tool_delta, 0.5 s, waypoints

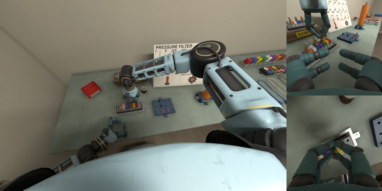R -72 542 307, 0 100 0, 94 0 -33, 0, tips 19 -6 131, 19 7 130, -19 9 131, -19 -9 131. L -107 547 162, 63 22 74, 76 0 -65, 20, tips 19 18 109, 19 -18 109, -19 -18 109, -19 18 109. Base. Head -11 58. Camera 623, 0 85 53, 100 0 0

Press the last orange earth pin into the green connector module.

R500500507500500500500t500502500i500497498m500494497r500506498 L500500500500500500499t500500500i500500500m500500500r500500500 B500500500
